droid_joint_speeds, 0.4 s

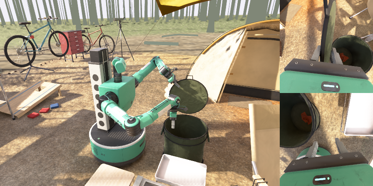R joints 89 34 -78 97 88 -101 50, 604 -144 560, 4 -1 -100, 22 -97 2, 60. L joints 139 59 -117 129 73 -86 73, 540 316 710, 66 27 -70, 18 -96 -19, 37. Torso joints 139. Camera 846 -1299 1341, -37 84 -40, 92 40 -3

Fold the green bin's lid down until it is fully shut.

[0.01, 0.56, 0.09, 0.35, 0.12, -0.05, 0.03, 0.45, -0.17, -0.86, 0.01, -0.05, -0.13, -0.19, 0.36, 0.74, -0.001]
